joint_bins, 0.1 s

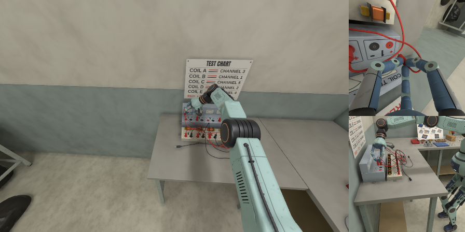R joints -1 62 32 42 70 -82, 732 170 154, 18 63 -75, 25 71 66, 7, tips 0 -17 147, 9 0 143, -9 1 143. Torso joints 282. Base. Camera 56 215 691, 75 5 -66, 6 -100 0

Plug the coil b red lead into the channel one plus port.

129 126 135 129 125 124 9 128 128 128 128 128 128 128 128 128 128 128 128 128
